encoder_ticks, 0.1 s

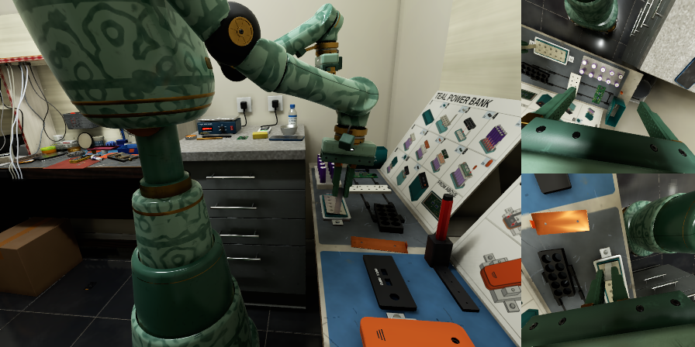R joints 34 -14 -18 35 152 92 94, 428 -58 74, -12 -2 -99, -98 15 11, 13. L joints 27 -6 7 91 58 -157 60, 457 241 268, 0 0 -100, 0 100 0, 110. Torso joints 560. Base. Camera 250 -648 338, -1 94 -33, 100 -1 -6
2430,1887,1848,2449,3780,3097,3113,13,2352,1975,2125,3086,2713,259,2736,110,560,0,0,2048

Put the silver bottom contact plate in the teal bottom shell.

2404,1905,1805,2491,3811,3080,3137,7,2351,1976,2123,3085,2713,261,2736,110,560,0,0,2048
